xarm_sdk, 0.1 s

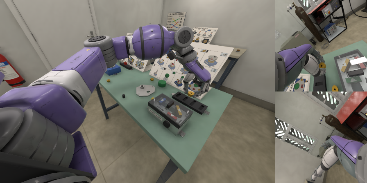R 454 -298 496, 96 27 5, 28 -95 -11, 96, tips 15 -12 123, 21 106 124, 4 106 125, -13 107 122. L 556 157 122, 0 0 -100, -26 97 0, 18, tips 15 -29 124, 24 -61 125, 6 -62 125, -10 -43 55. Base. Head 49 37. Camera 169 66 375, 52 60 -61, 76 -65 0
right.set_servo_cartesian([454.0, -297.8, 495.7, -67.4, -83.1, -96.5])
right.set_gripper_position(850)
right.move_thumb(14.9, -12.0, 123.1)
right.move_index(21.1, 105.6, 124.2)
right.move_middle(3.9, 106.3, 125.3)
right.move_ring(-12.5, 106.7, 121.6)
left.set_servo_cartesian([555.8, 156.7, 122.2, -179.9, 0.1, -165.1])
left.set_gripper_position(158)
left.move_thumb(15.1, -28.7, 124.3)
left.move_index(24.0, -61.3, 125.3)
left.move_middle(5.5, -61.8, 124.8)
left.move_ring(-10.0, -43.2, 55.4)
base.move(0.0, 0.0, 0.0)
head.move(49.5, 37.5)

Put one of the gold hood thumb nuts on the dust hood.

right.set_servo_cartesian([453.7, -298.1, 495.8, -67.0, -83.1, -96.9])
left.set_servo_cartesian([559.9, 158.7, 94.7, -179.9, 0.1, -176.1])
left.set_gripper_position(28)
left.move_thumb(16.0, -41.6, 121.1)
left.move_index(22.6, -54.3, 123.0)
left.move_middle(6.0, -55.8, 122.5)
left.move_ring(-10.0, -42.8, 55.8)
base.move(-0.1, 0.2, 0.0)
